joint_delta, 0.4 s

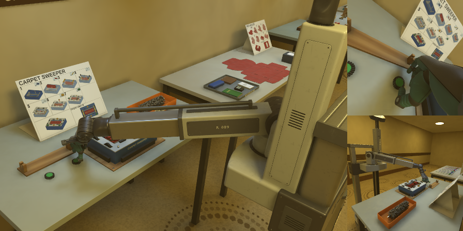R joints -34 80 239 -34 -61 66, 742 379 25, 0 0 -100, 94 -34 0, 23, tips 16 19 106, 16 77 106, 6 36 87, -9 31 78, -18 32 70. Torso joints 710. Base. Camera -285 1101 912, 52 -71 -48, -78 -62 8

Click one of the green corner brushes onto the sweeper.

R499481503489519524499t500500500i500500500m500500500r500500499l500500501 B500500500
